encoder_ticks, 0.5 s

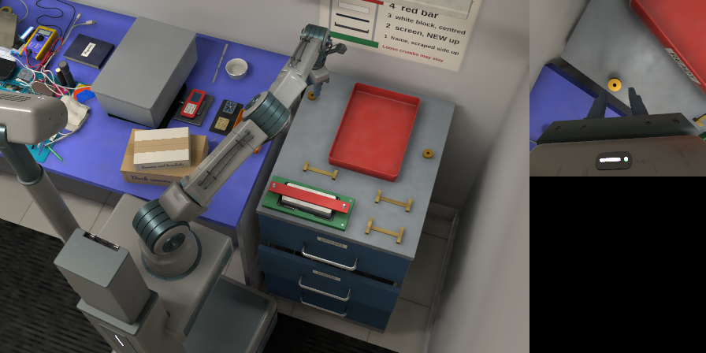R joints 28 64 41 54 -38 73 -135, 730 -127 62, 0 0 -100, -63 -78 0, 38. Torso joints 426. Base. Camera -461 -603 1689, 44 25 -86, 43 -90 -4
2362,2778,2517,2660,1616,2881,511,38,426,0,0,2048

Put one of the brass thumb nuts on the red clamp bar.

2357,2783,2517,2649,1614,2882,507,38,426,0,0,2048
